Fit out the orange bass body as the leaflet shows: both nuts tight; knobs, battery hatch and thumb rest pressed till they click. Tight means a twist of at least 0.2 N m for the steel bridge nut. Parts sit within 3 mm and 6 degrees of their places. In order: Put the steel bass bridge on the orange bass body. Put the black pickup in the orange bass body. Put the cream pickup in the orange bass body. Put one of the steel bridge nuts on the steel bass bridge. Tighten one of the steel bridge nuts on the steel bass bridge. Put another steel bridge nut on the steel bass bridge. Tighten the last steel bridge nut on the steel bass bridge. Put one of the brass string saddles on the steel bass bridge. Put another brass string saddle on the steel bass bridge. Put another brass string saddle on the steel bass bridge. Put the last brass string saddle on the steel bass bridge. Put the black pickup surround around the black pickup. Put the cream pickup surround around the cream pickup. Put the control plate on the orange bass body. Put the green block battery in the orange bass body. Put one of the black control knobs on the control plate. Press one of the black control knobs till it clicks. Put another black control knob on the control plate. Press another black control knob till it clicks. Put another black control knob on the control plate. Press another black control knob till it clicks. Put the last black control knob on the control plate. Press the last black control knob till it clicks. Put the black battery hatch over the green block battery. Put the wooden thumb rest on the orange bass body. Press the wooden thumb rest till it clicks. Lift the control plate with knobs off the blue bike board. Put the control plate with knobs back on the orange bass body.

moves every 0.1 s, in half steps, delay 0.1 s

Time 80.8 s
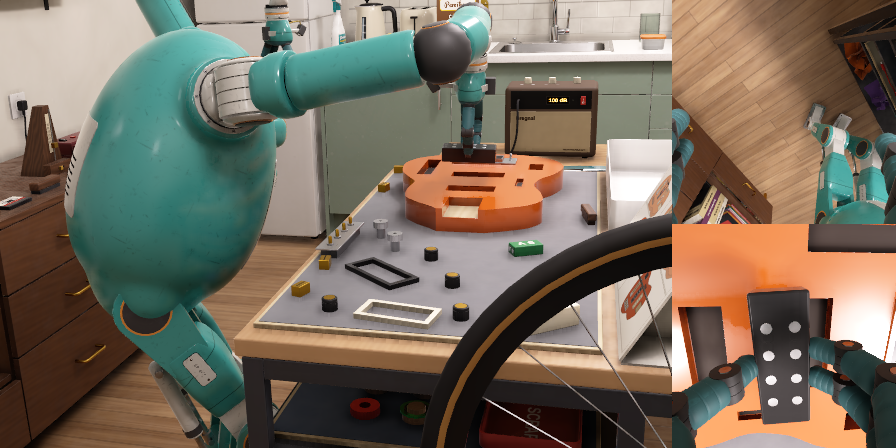C517 R562590664500599512525489596031t500475644i512523646m488523646e540537587 L464569784500600500559500419126t500575645i512426647m488426647e389507773

R518526527e508510529
R511514506e502500508
hold
R500498500
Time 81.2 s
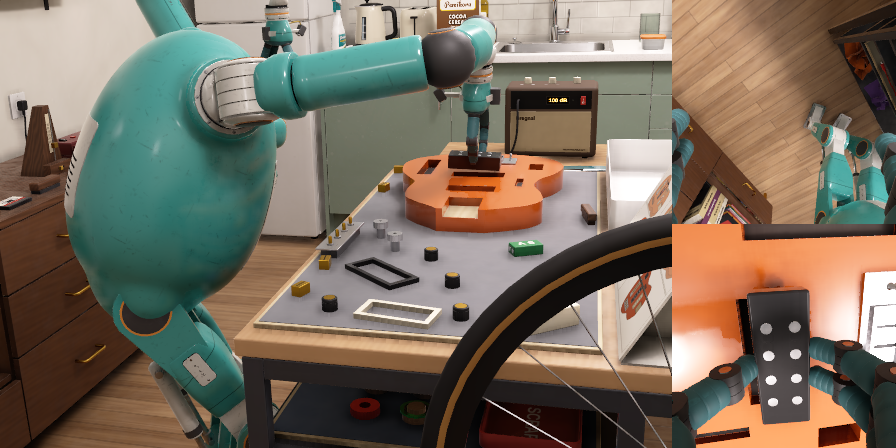C517 R565594670500599513527488595031t500475644i512523646m488523646e541538591 L463569783500600500559500419126t500575645i512426647m488426647e389507773

hold
hold
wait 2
R500498498
hold
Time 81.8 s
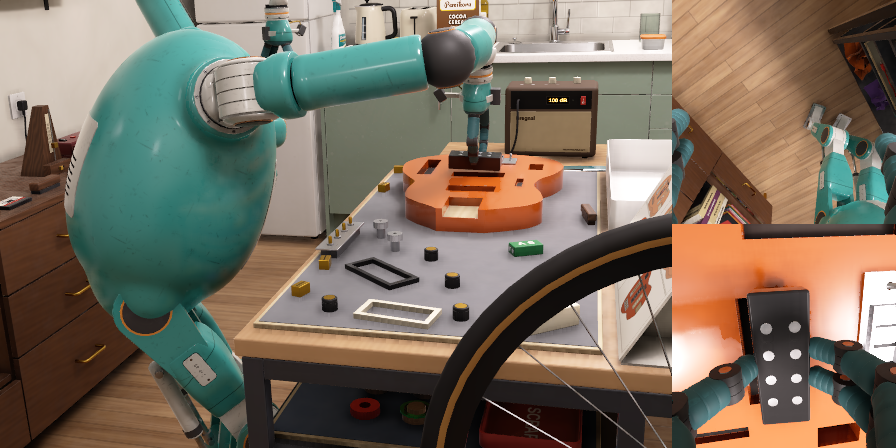C517 R565594670500599513527487595031t500475644i512523646m488523646e541538591 L463569783500600500559500419126t500575645i512426647m488426647e389507773

hold
hold
R500502498
R501504494
R502506491
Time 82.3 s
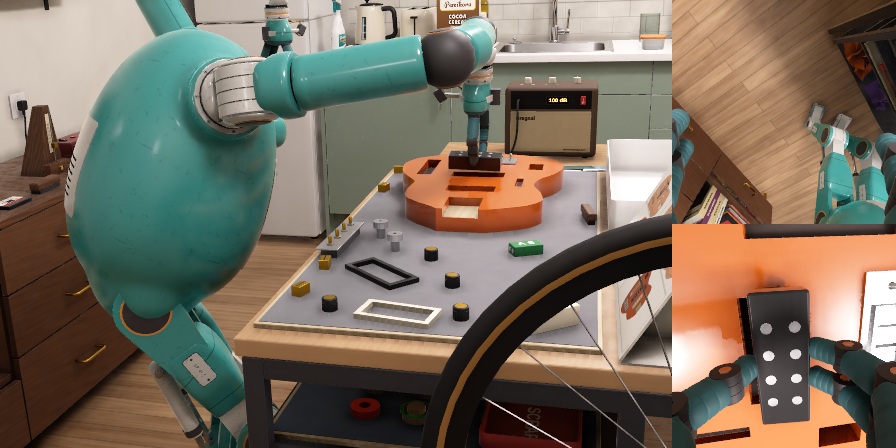C517 R565595669500599513527487595031t500475644i512523646m488523646e541538590 L463569784500600500559500419126t500575645i512426647m488426647e389507773

R502504489498502500500
R500504490
R500506492500500498500
R502506491
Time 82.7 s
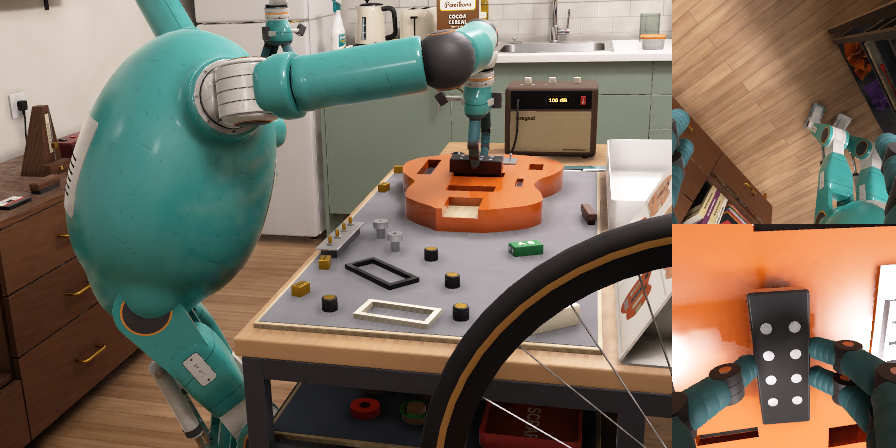C517 R565596667500599512528488595031t500475644i512523646m488523646e541538589 L463569784500600500559500419126t500575645i512426647m488426647e389507773

R504504491
R504504491
R503506493498500500500
R502508498492500500500
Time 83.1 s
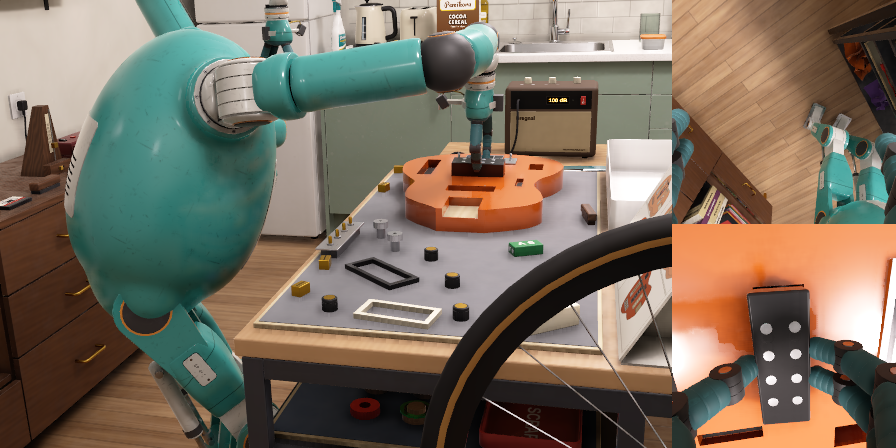C517 R566597666501599512528488595031t500475644i512523646m488523646e540539588 L463569784500600500559500419126t500575645i512426647m488426647e389507773

R500510502488500500500
R500514502488502500500
R500514502492502500500
R500512502496500499500
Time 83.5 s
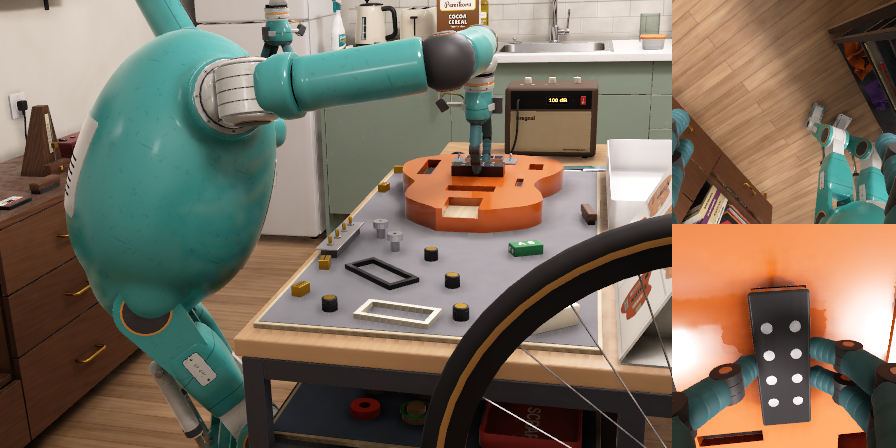C517 R566599666501600505528495596031t500475644i512523647m488523646e541539592 L463569784500600500559500419126t500575645i512426647m488426647e389507773

R500508500
R500504500
hold
hold
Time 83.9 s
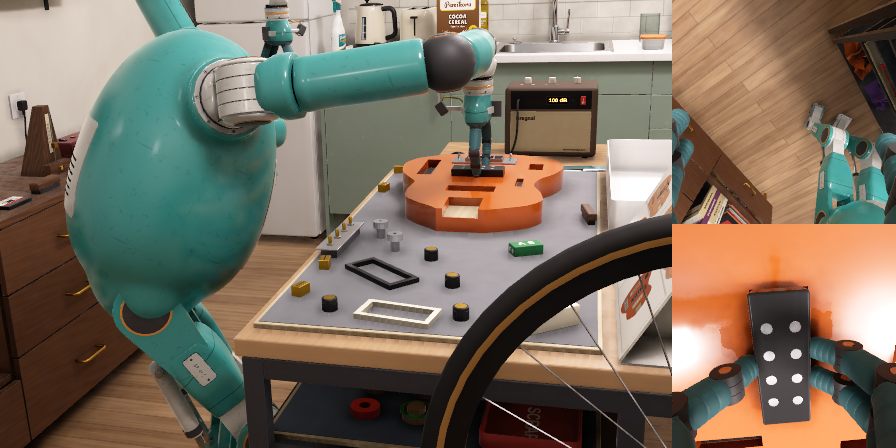C517 R566600666501600504528495596032t500475644i512524647m488524647e541540592 L463569784500600500559500419126t500575645i512426647m488426647e389507773

R500500500t500522492i500482494m500482494
Rt500507499i500495499m500495499
Rt500499500i500501500m500501500
Rt500498500i500502500m500502500
Rt500496500i500503500m500503500
Rt500496500i500503500m500503500
Rt500496500
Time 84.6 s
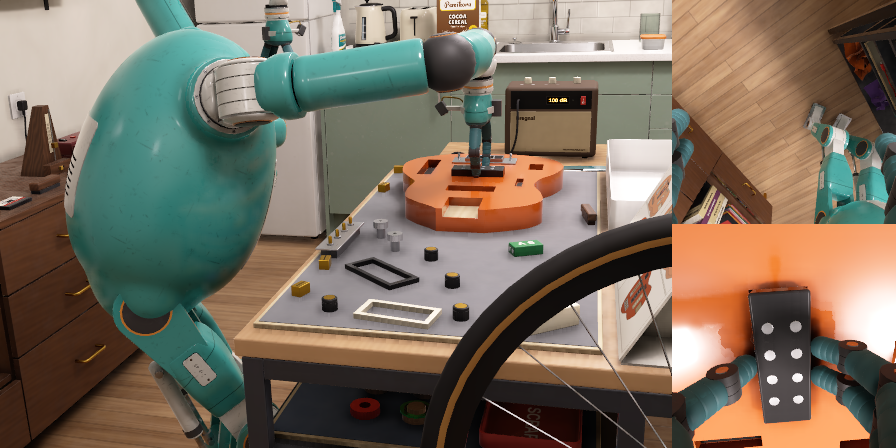C517 R566600666501600504528495596038t500472644i512527647m488528647e541540593 L463569783500600500559500419126t500575645i512426647m488426647e389507773

Rt500496500
hold
Rt500497500
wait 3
R500498500
R500494498t500497501i500504500m500503500
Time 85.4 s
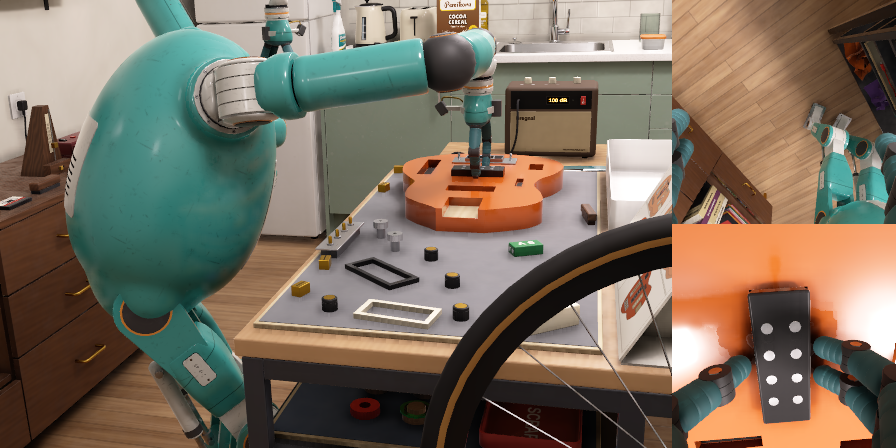C517 R566600666501600504528495596044t500468644i512529647m488529647e541540592 L463569784500600500559500419126t500575645i512426647m488426647e389507773

R500478492t500498501
R499464474t500499501m500504500
R496462433500498500500
R496472393498494500500e472478406
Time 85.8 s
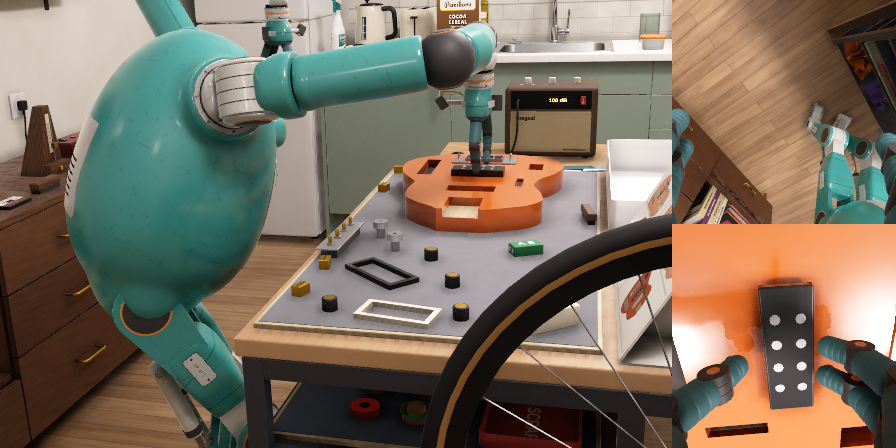C517 R566596664501600504528495596049t500466645i512532647m488531647e541538590 L463569784500600499559500419126t500575645i512426647m488426647e389507773

R495480370498490500500e461482390
R495482366500486500500e450484390
R494486364500482500500
R495490366498480502500
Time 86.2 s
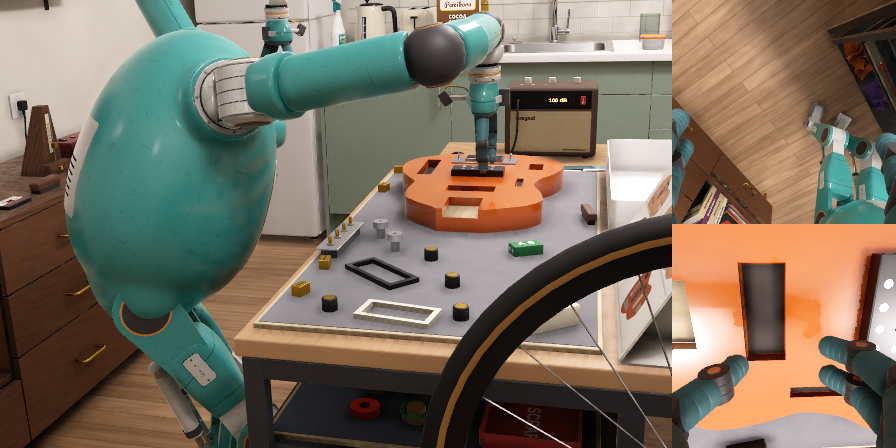C517 R565591635502600505519495598049t500466645i512532647m488533647e529533562 L463569783500600499559500419126t500575645i512426647m488426647e389507773

R495492366498480502500
R495494366498480500500
R496496364498478500500
R496496364498478500500
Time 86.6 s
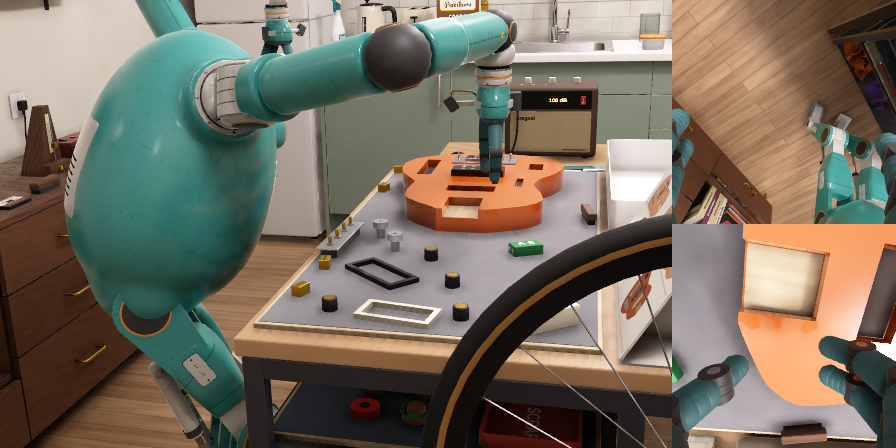C517 R564589606501600504505496600049t500466645i512532647m488533647e513531544 L463569784500600499559499419126t500575645i512426647m488426647e389507773

R496496366500478500500
R495498366500478500500
R495502366498478500500
R496502366498478500500
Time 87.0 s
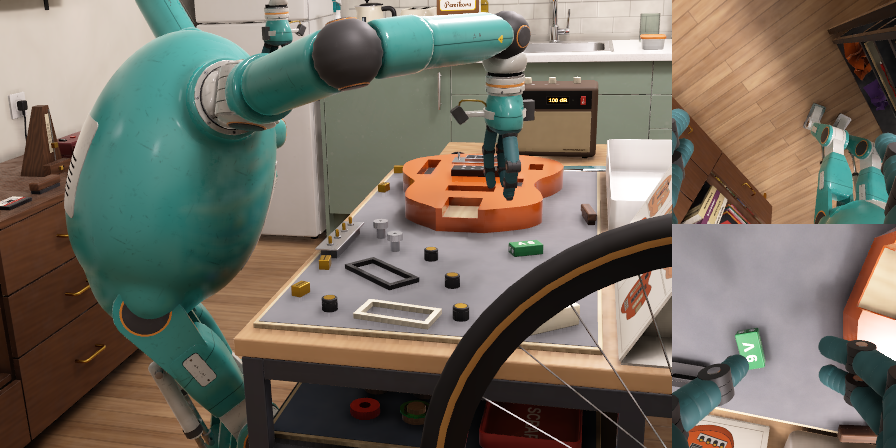C517 R562588577500600505488495599049t500466645i512532647m488533647e497528534 L463569784500600499559499419126t500575645i512426647m488426647e389507773

R496504366498480500500
R496506366500480500500
R496510366500480500500
R496512366498482500500
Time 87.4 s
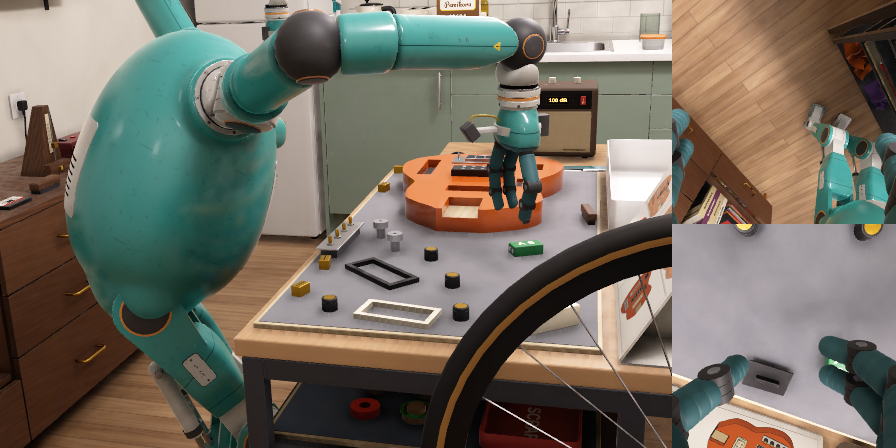C517 R562589548499600505474495596049t500466645i512532647m488533647e488525532 L463569784500600499559499419126t500575645i512426647m488426647e389507773

R495514366498484500500
R495520368498486498500
R496528374
R497534388500496500500
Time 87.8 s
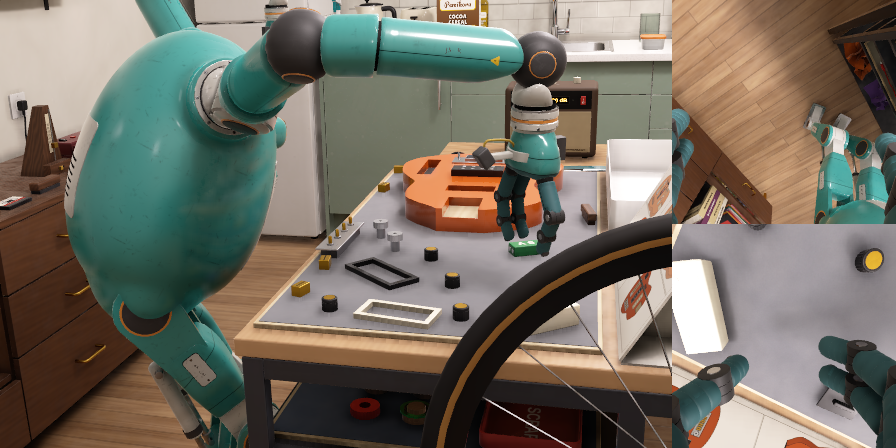C517 R560593519499600504464496593049t500466645i512532647m488533647e489526531 L463569784500600499559499419126t500575645i512426647m488426647e389507773

R498536421500498500500
R500532453
R500518480
hold
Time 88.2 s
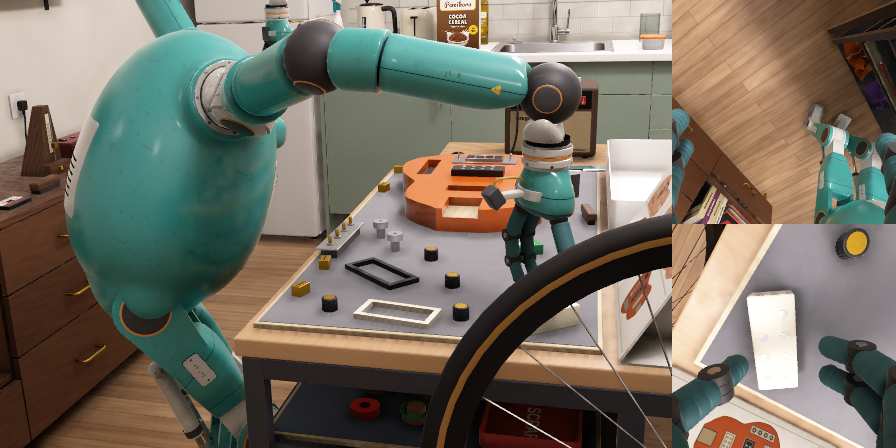C517 R560600504498600504463495593049t500466645i512532647m488533647e493530532 L464569783500600500559500419126t500575645i512426647m488426647e389507773

R500500500
hold
R502504502t500501500i500499500m500499500
R502516502t500507499i500494499m500494499
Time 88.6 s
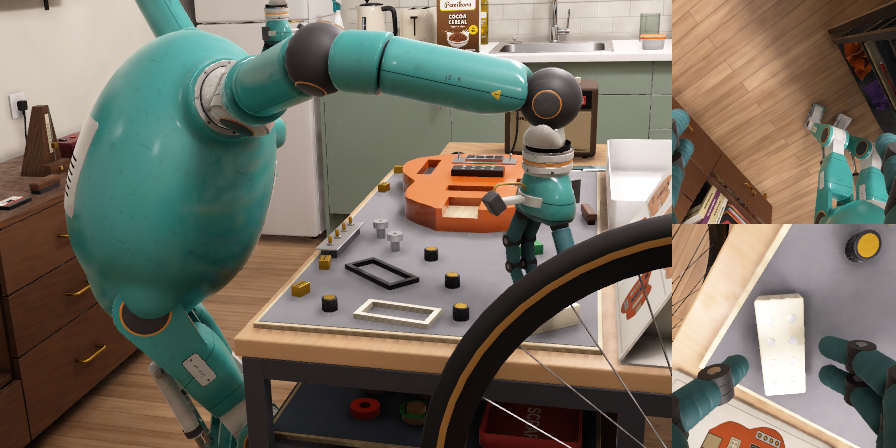C517 R560601504499600504463496593049t500466645i512532647m488533647e493530532 L463569784500600500559500419126t500575645i512426647m488426647e389507773

R502528502t500501500i500498500m500499500
R502532502t500509498i500492498m500493498
R500528502t500499500i500501500m500501500
R500516500m500501500
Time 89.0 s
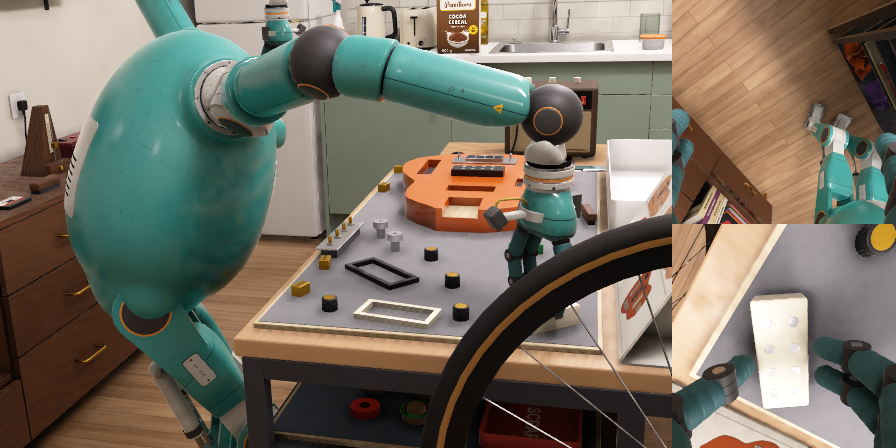C517 R560607504499600504463496593038t500472644i512527646m488528646e495531532 L463569783500600500559500419126t500575645i512426647m488426647e389507773

Rt500496501
hold
Rt500504500i500495500m500496500
Ri500495500
R500500500i500495500m500496500
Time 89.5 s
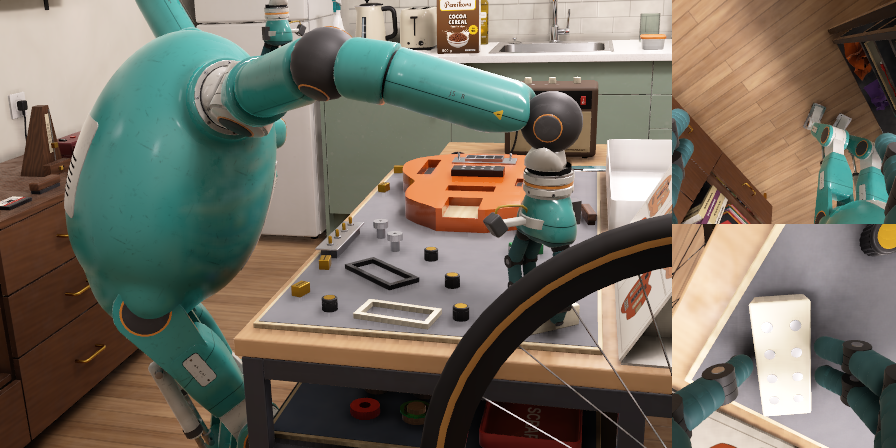C517 R560607504499600504463496593038t500471645i512527647m488528646e495531532 L463569784500600500559500419126t500575645i512426647m488426647e389507773

Rt500504500i500495500m500496500
Rt500501500i500501500m500496500
Rt500499500i500501500m500499500
Rt500512497i500490497m500492498
Rt500524491i500480494m500483495
Rt500531486i500475491m500476491
hold
Rt500530487i500475491m500476491
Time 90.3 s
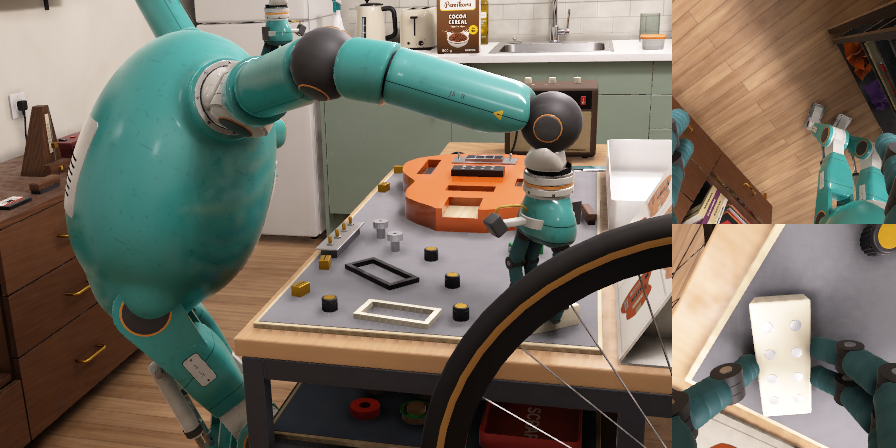C517 R560607504499600504463496593031t500475645i512524646m488524646e495532532 L463569783500600500559500419126t500575645i512426647m488426647e389507773

hold
hold
R498480500
R498458500
R500434500
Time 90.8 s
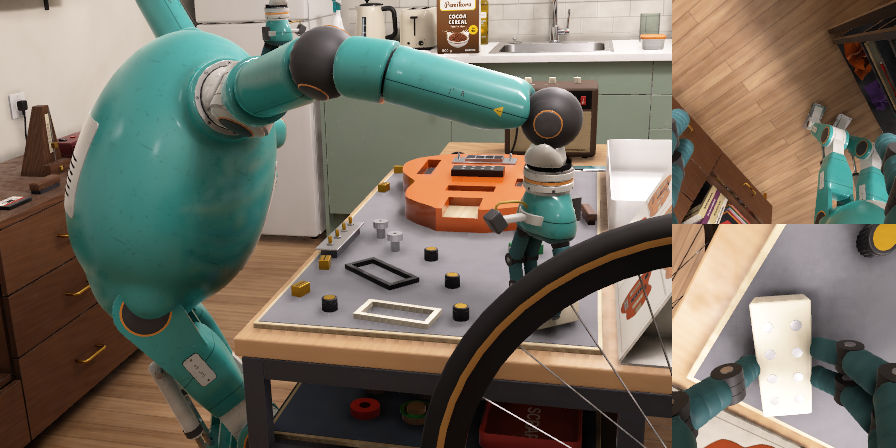C517 R560603504499600504463496593031t500476644i512524646m488524646e494530532 L464569783500600500559500419126t500575645i512426647m488426647e389507773

R500422500
R500428500
R500446500
R500472500
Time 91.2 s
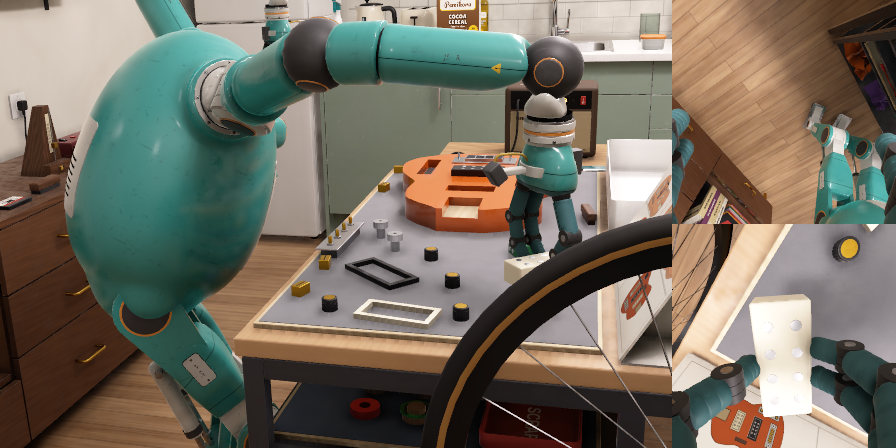C517 R560589504499600504463496593031t500476644i512524646m488524646e492528532 L463569784500600500559500419126t500575645i512426647m488426647e389507773

hold
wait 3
R500500502
R500500502498498500500
hold
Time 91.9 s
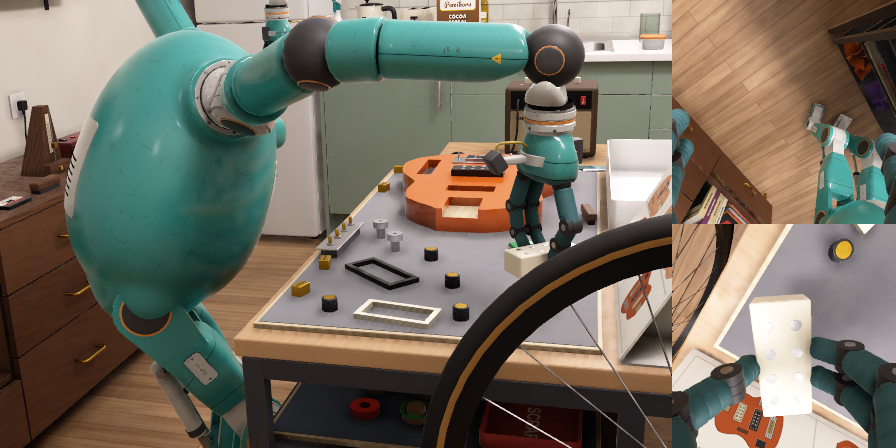C517 R560588504498600503462496593031t500476644i512524646m488524646e492528532 L463569783500600500559500419126t500575645i512426647m488426647e389507773

R500498500500500500500
hold
hold
B500501498
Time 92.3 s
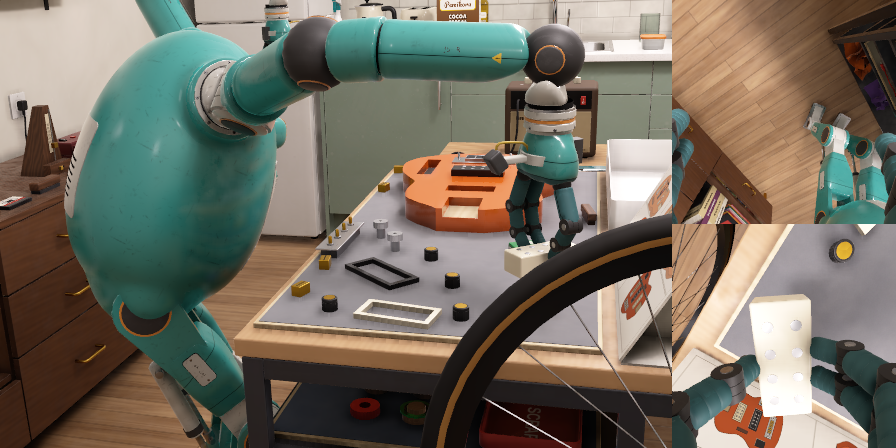C517 R560588504498600503462496593031t500476644i512524646m488524646e492528532 L463569783500600500559500419126t500575645i512426647m488426647e389507773

B502505494
B504510487
R501498504 B506516480
B509522473
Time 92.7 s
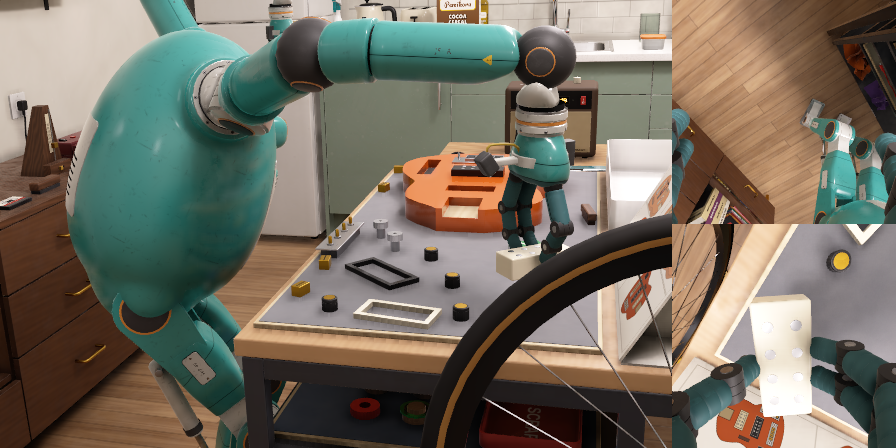C517 R555588503499600504466496594031t500476644i512524646m488524646e488528534 L468569786500600500556500417126t500575645i512426647m488426647e394507778

B511526467
B512529463
B513532459
B515535457
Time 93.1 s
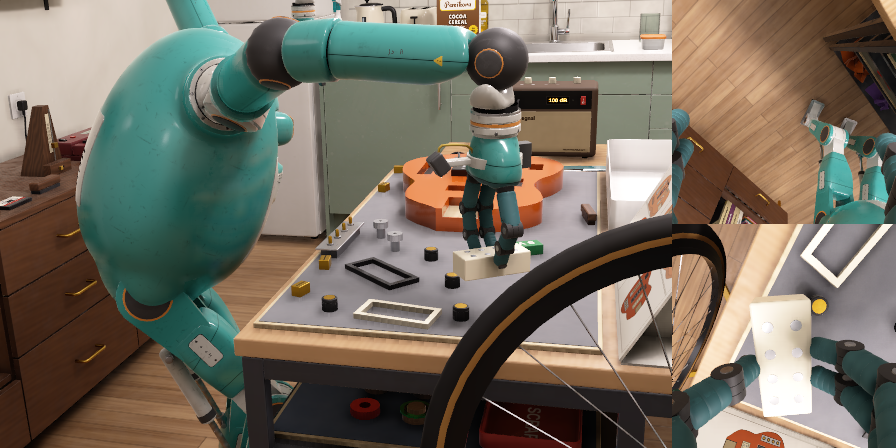C517 R540588504499600504476496597031t500476644i512524646m488524646e477528542 L484569794500600500547500412126t500575645i512426647m488426647e409507794

B515536455
B515536454
B515535455
B515534457
